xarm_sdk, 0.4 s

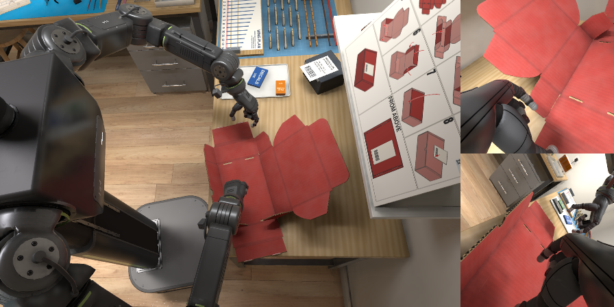R 391 -38 877, 25 0 -97, 5 100 1, 43, tips 13 1 105, 13 77 105, 5 36 63, -8 34 56, -18 33 50. L 454 212 891, -30 -21 -93, -86 48 17, 36, tips 13 -6 102, 13 -73 103, 5 -37 62, -8 -33 55, -18 -33 50. Base. Camera 409 -300 1723, -2 44 -90, 98 -16 -10
right.set_servo_cartesian([390.7, -37.9, 876.6, 179.4, 14.2, 176.8])
right.set_gripper_position(457)
right.move_thumb(12.6, 1.1, 104.5)
right.move_index(12.6, 77.4, 105.3)
right.move_middle(5.2, 36.5, 62.9)
right.move_ring(-8.2, 33.9, 55.9)
right.move_little(-18.2, 33.0, 50.3)
left.set_servo_cartesian([454.0, 212.1, 890.6, 169.6, -18.7, -115.8])
left.set_gripper_position(382)
left.move_thumb(13.0, -5.9, 101.7)
left.move_index(12.8, -72.7, 102.6)
left.move_middle(5.2, -36.7, 62.0)
left.move_ring(-8.5, -33.3, 55.2)
left.move_little(-18.3, -33.1, 49.7)
base.move(0.0, 0.0, 0.0)

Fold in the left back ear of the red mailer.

right.set_servo_cartesian([389.7, -35.6, 817.2, 179.3, 15.1, 176.7])
right.set_gripper_position(430)
right.move_thumb(12.6, 2.9, 104.5)
right.move_index(12.6, 75.9, 105.3)
right.move_middle(5.2, 36.5, 60.9)
right.move_ring(-8.2, 33.9, 54.9)
right.move_little(-17.2, 33.0, 50.3)
left.set_servo_cartesian([477.1, 218.4, 873.2, 160.8, -24.3, -103.9])
left.set_gripper_position(434)
left.move_thumb(12.1, -1.9, 98.7)
left.move_index(12.6, -75.9, 99.3)
left.move_middle(5.2, -36.7, 63.1)
left.move_ring(-8.5, -34.3, 55.7)
left.move_little(-17.2, -33.1, 50.4)
